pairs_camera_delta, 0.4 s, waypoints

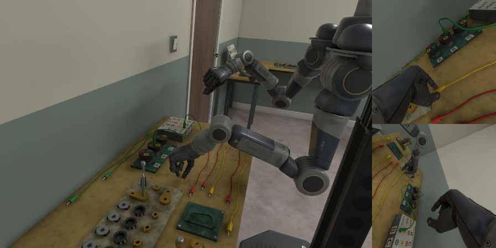R 92 -140 1070, -64 70 32, -43 2 -90, 8, tips 15 31 124, 16 63 125, 6 43 74, -10 41 66, -21 39 60. L -18 173 843, -8 91 41, 94 20 -27, 0, tips 15 -35 124, 16 -56 125, 7 -44 69, -10 -40 60, -21 -39 55. Base. Camera 1333, 6 -91 -40

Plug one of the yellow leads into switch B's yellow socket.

R: position x=-17 y=+1 z=-23 rotation rx=-0.5 ry=-0.2 rz=+0.2 grip=-1 thumb thumb_x=+0 thumb_y=-1 thumb_z=+0 index index_x=+0 index_y=+0 index_z=+0 middle middle_x=+0 middle_y=+0 middle_z=+0 ring ring_x=+0 ring_y=+0 ring_z=-1 little little_x=+0 little_y=+0 little_z=+0 | L: position x=+5 y=-62 z=-16 rotation rx=+8.1 ry=+7.9 rz=+0.7 thumb thumb_x=+1 thumb_y=-12 thumb_z=-4 index index_x=+1 index_y=+11 index_z=-4 middle middle_x=+0 middle_y=+0 middle_z=-4 ring ring_x=+0 ring_y=-1 ring_z=-4 little little_x=+0 little_y=-1 little_z=-3 | base forward=+0 left=+0 turn_left=+0.0
